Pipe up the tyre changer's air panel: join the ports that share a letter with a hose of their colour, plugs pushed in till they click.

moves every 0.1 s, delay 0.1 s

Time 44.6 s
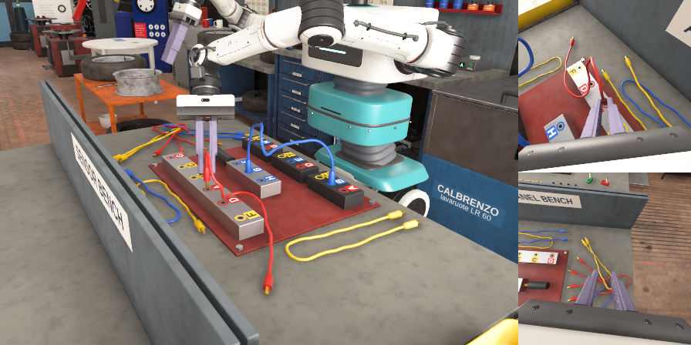C523 R430548580460589479454500589030e486523653 L472590468504585447400500493014e529509465

L500509500
L500510500
L500512501
L501517501502500499500
L502521502503501499500
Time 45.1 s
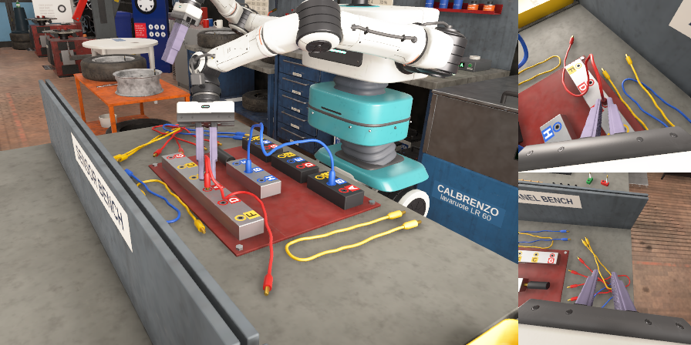C523 R430547580460589479454500589030e486523653 L471594468504584446400501493014e528512467

L503522503504501499500
L503525503505501498500
hold
L503519503
L502509502503500499500
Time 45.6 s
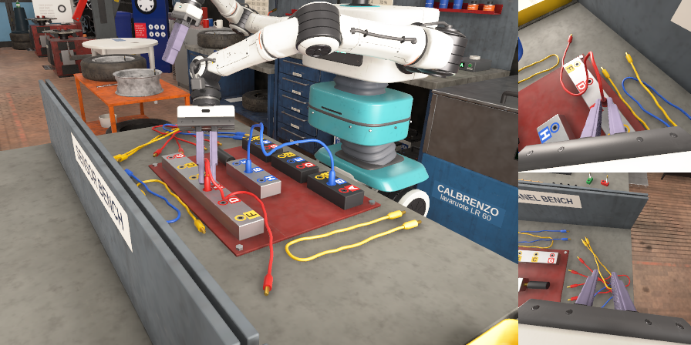C523 R431548580460589479454500589030e486523654 L471596468504584445400500494014e527513466

L501500501502500500500e501495499
L500498500
hold
hold
hold
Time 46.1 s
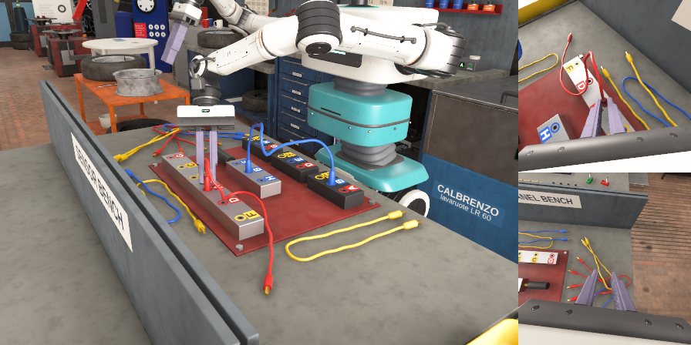C523 R430548580460589479454500589030e485523653 L471596468504584447400501494014e528512466

L500498501500500500511
hold
hold
hold
L501499501
L500494503
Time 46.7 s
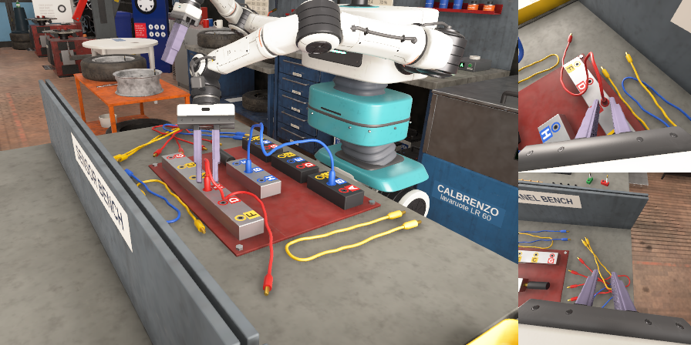C523 R430548580460589479454500589030e486523653 L472595468504584447400500494025e528512466

L499487506500500500505
L499475512501502500500
L498464518502505500500
L497455522504512500500e509470501
L497452522507518499500
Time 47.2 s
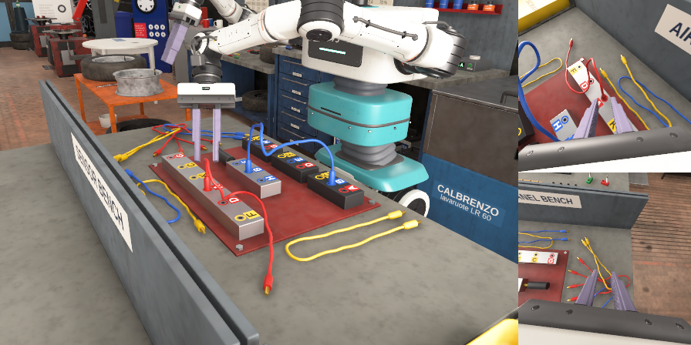C523 R430548580460589479454500589030e486523653 L470580476499586449400500503030e530502467

L501458511509523498500
L505468497510526497500
L508478485511527496500
L511485479511527495500
L513490475510527494500
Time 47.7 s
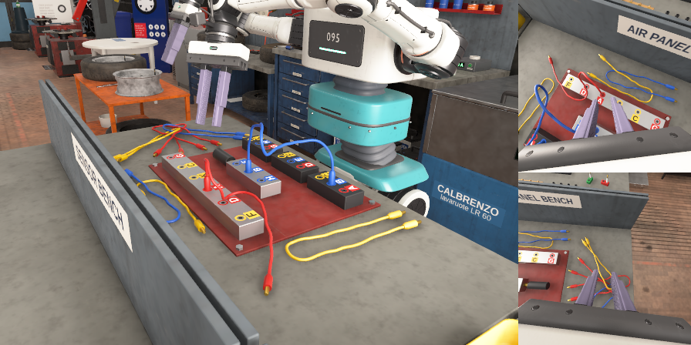C523 R430548580460589479454500589030e486523653 L473563473484594471413500550030e544494448

L514493474509527493500e528506466
L514495473508528492500
L514496472507528491500
L515498471506528490500
L516500471505528490500
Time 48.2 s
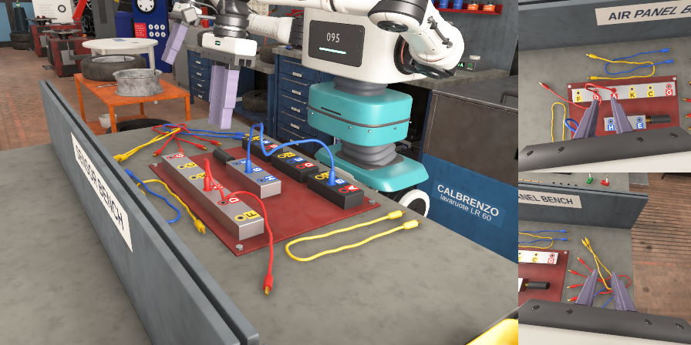C523 R430548580460589479454500589030e486523653 L481560458490599494450500587030e557500433

L516501471503528489500
L516502470502528489500
L515503469501528489500e498503500
L516505468500528488500
L515506468499528488500
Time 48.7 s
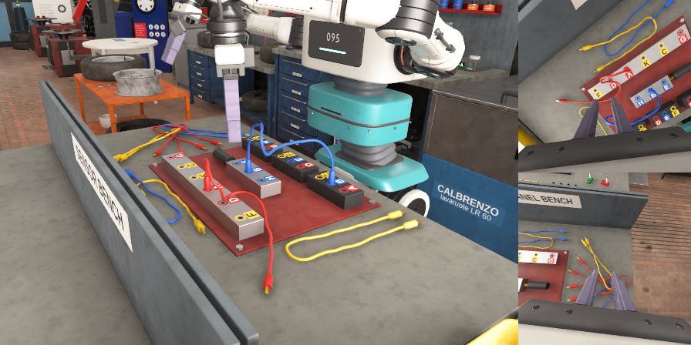C523 R430548580460589479454500589030e486523653 L489561443507600500495501600030e558504431

L515507468498528489500
L515508468497528489500
L515510467496528489500
L513512467494529490500e501501499
L512513467493528491500e504500497
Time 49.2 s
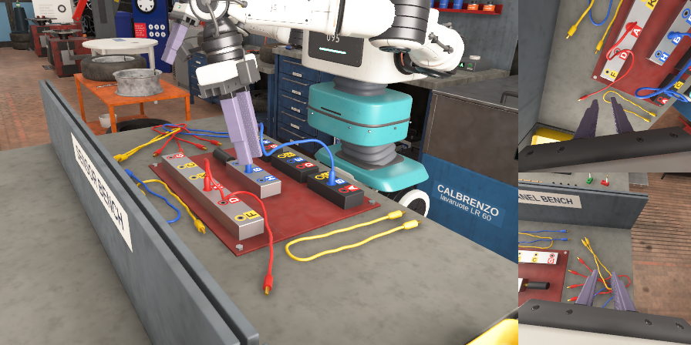C523 R430548580460589479454500589030e486523653 L498567424525595484552501586030e556507431

L511515468493528491500e507502495
L511517469492528492500
L509519471491528493500
L507521473491528494500
L505524475490528495500
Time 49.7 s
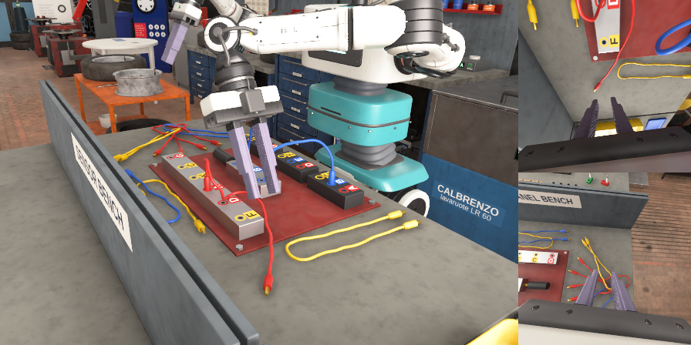C523 R430548580460589479454500589030e486523653 L503576407523587456588501547030e562509427

L504526478489527496500
L503527482489527497500e520506489
L501526485490526498500e520505490
L499523489492522499500
L499519493494517500500
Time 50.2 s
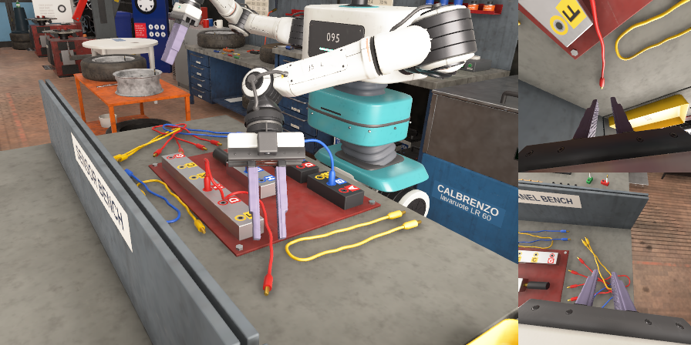C523 R430548580460589479454500589030e486523653 L505590398500575434600500500030e572513421

L499513496495512500500
L500508498497507500500
L500504499499503500500
hold
hold
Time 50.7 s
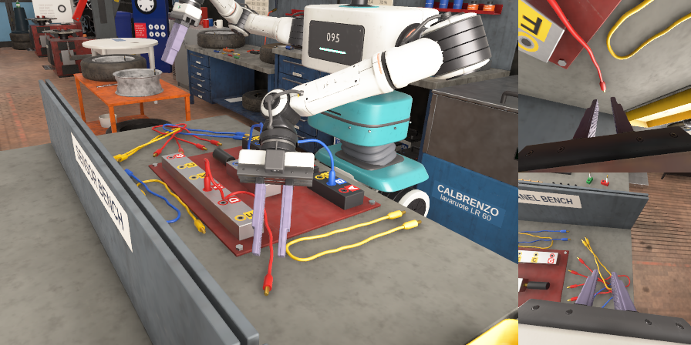C523 R430548580460589479454500589030e486523653 L504594396491572431599500487030e575515420

L500504500499500500500
L500509499497500501500
L500515499495500501500
L500519499494500501500
L500521499494500501500
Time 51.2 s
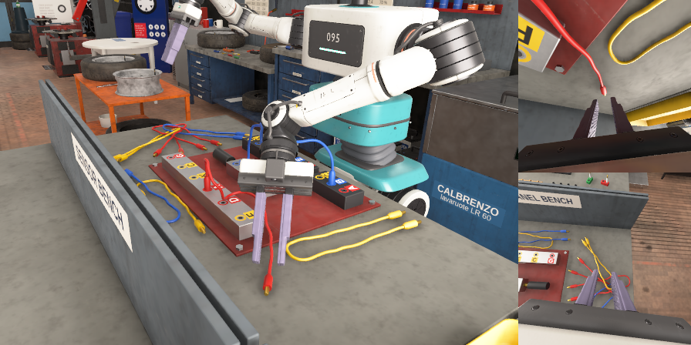C523 R430548580460589479454500589030e486523653 L504600396490567426599500487030e571519420

L499519499494500501500e493521501
L500514500496500500500
L500509500498500500470
hold
L500501500
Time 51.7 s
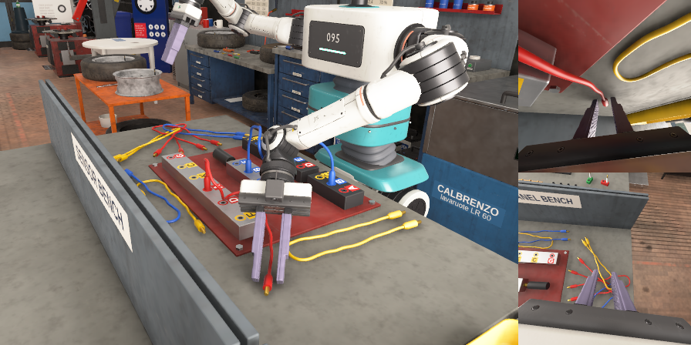C523 R430548580460589479454500589030e485523653 L504607396490562422599500487019e568525421

L500501500500500500500
L501498500
L502484501503498500500
L504467503507496499500
L509458510514493499500
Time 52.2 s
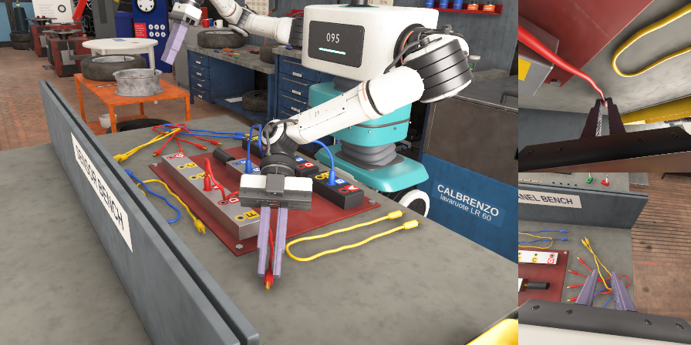C523 R430548580460589479454500589030e485523653 L505600396492566425599500490014e571521420

L516458518521489499500
L522462526525487500500
L527467532526487500500
L531473537525488501500e529488496
L533479540525487503500e533493496
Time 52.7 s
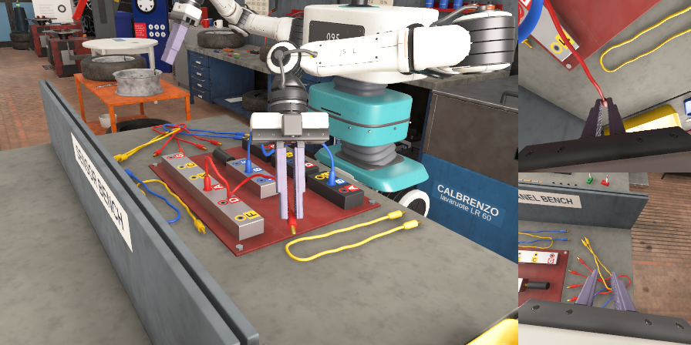C523 R430548580460589479454500589030e486523653 L517580411504592460599501511014e587512417

L534484542526487504500e538500496
L535488544526487505500
L535491545525487506500
L534494545525487507500
L533496546525487508500
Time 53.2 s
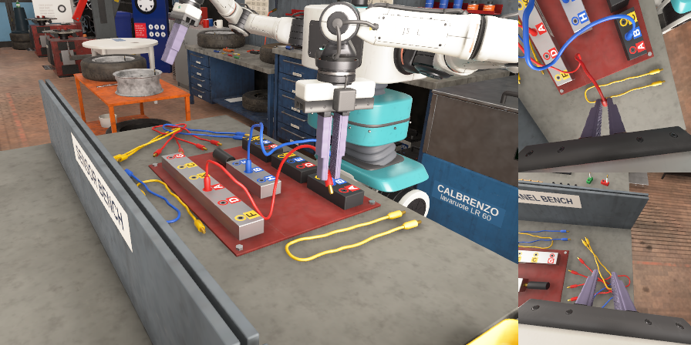C523 R430548580460589479454500589030e486523653 L536574435496600505594501535014e611516416

L533498546524487509500
L532500545524487511500
L529504544523488512500
L519515540520489511500
L507526534517491509500e541520529
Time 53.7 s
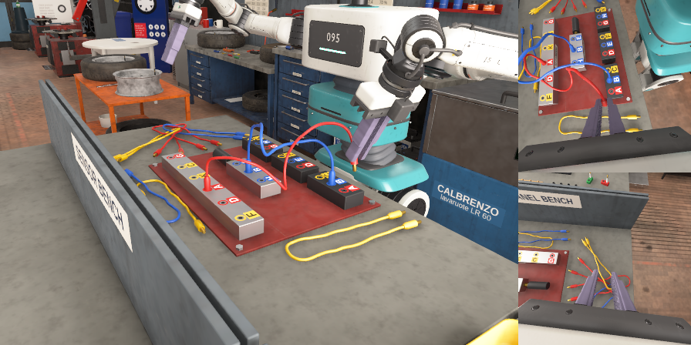C523 R430548580460589479454500589030e486523653 L551576458471587541583501556014e644529429

L497531524511494507500e521511517
L492530515506496504500
L494522508503498502500
L497512504
L499505502
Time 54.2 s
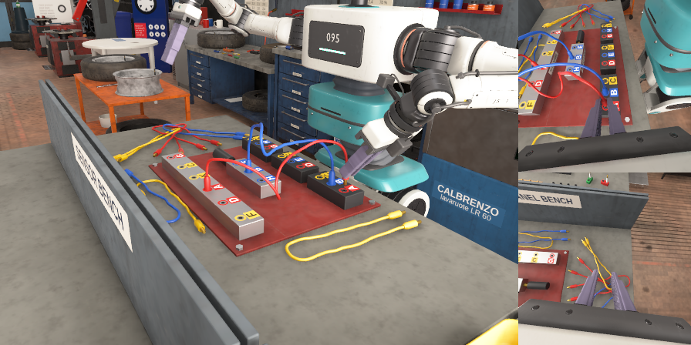C523 R430548580460589479454500589030e485523653 L549589466462578549579500561014e649531432

hold
hold
hold
L500502499500500501500
L500505498
L501507499500500501500
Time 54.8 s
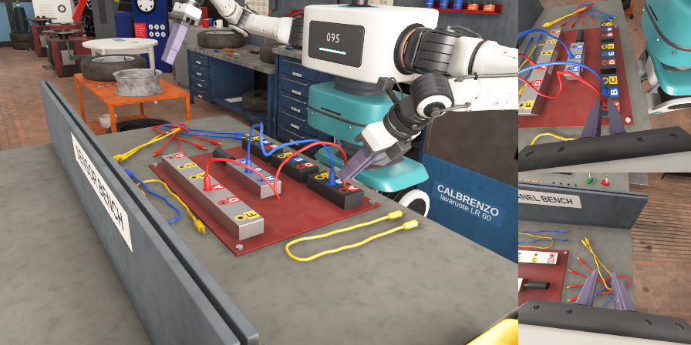C523 R430548580460589479454500589030e485523653 L549591466462578549579501561014e649531433

L500508499
L500510500
L501512500
L501514500499500499500
L502516500499500497500
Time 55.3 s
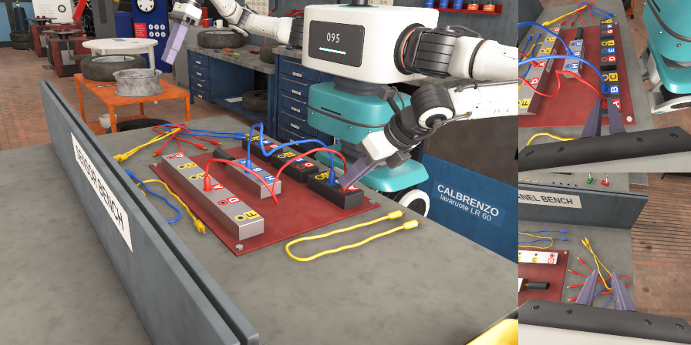C523 R430548580460589479454500589030e486523653 L549594466460578549579502561014e650531433

L503517500498500496500
L503519499
hold
L503514499
L502507499498500498500
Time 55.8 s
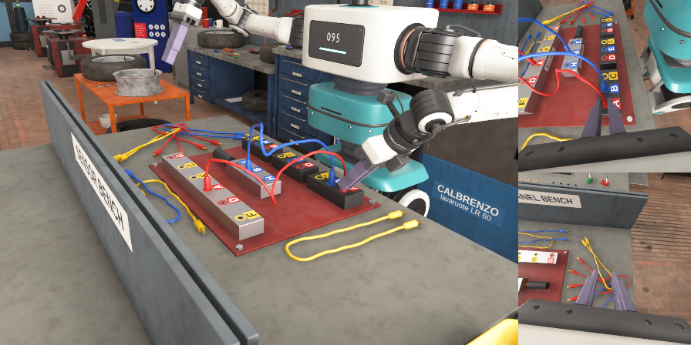C523 R430548580460589479454500589030e486523653 L549596466460577549579501561014e649531432

L501500499499500499500
L500498499
hold
hold
hold
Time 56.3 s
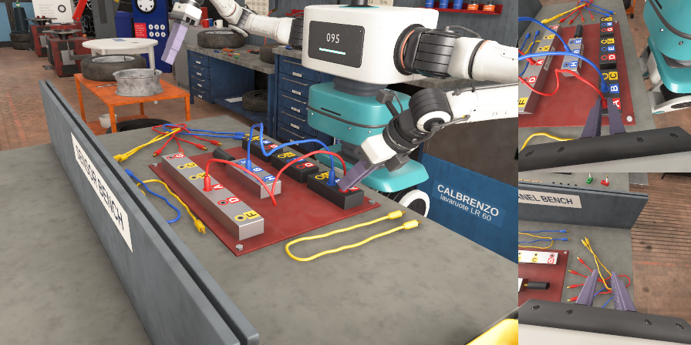C523 R430548580460589479454500589030e485523653 L549596466461578549579501561014e649531432

L500498499500500500511
hold
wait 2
L501499500
hold
R500501497500500500493 L501500500
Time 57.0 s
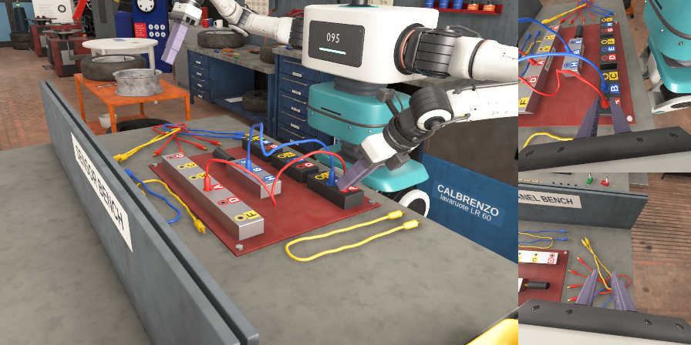C523 R430548580460589479454500589030e485523653 L549595466461578549579501561025e649531432

R500503483501500498500 L502495498
R499506466502500496500 L504488494500500500505
R498513452503500494500 L508479489
R498519445504500493500 L511470485500499500500e514509513
R499524444504500493500 L512462480500494499500
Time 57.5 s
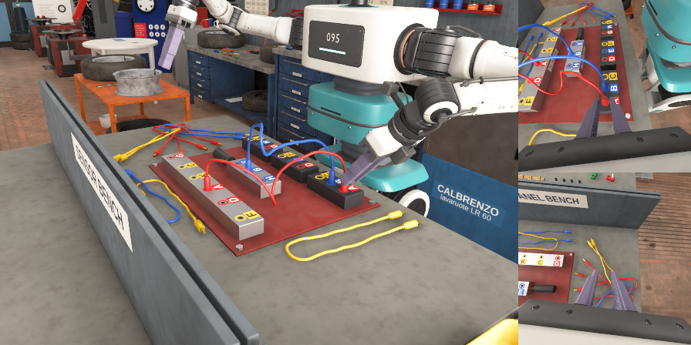C523 R430552564467593483454500589030e471521637 L551588462461578549579501562025e653533436

R499528445503500493500 L508459474500489499500
R499532447503499493500 L493467463500482498500
R499534448503499493500 L477476453500477498500
R498535448503500493500 L470476451500475498500
R498536450503500494500 L470471451499473499500
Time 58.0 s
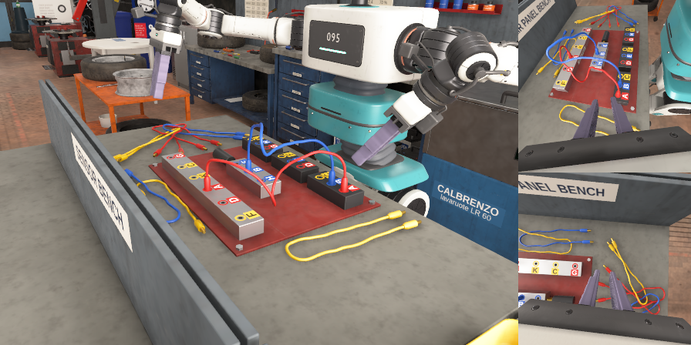C523 R429569534481598490454500589023e459524608 L548570443450580534556500583030e652532435

R499538452503500494500 L472468453498473499500
R499539453503500493500 L473467454499474499500
R499540455503500493500 L473470453500474498500
R499538457502500494500 L474474454500475498500
R499532464502499495500 L478481461499479499500
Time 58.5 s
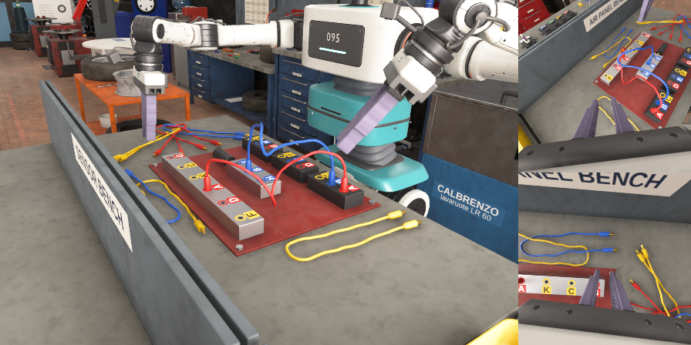C523 R429590508494600497454500589023e460531577 L533553417443582506510499599030e638526424

R499526472502499496500 L482488469499484500500
R498517481 L488495478499489500500
R498510489500500500500 L493498487499493500500
R498504496 L497499495
R499501499 L500499499500499500500
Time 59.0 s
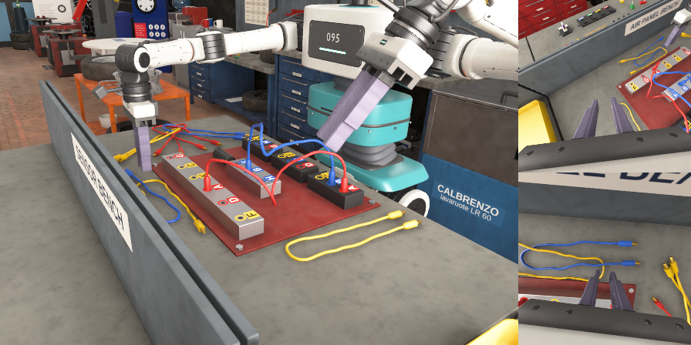C523 R429600497500600501453500588023e465534562 L525549405444583493488500599030e631523421

L500500500
L500500500
hold
R500500500
R500501500
R500505500
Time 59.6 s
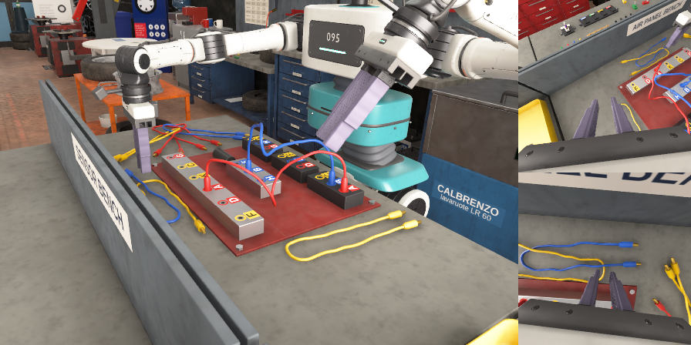C523 R429600497499600500453500588023e465534562 L525548404444583492487500599030e631523421

R500510500500500499500
R500515500
R501518500
R501515500
R500509500
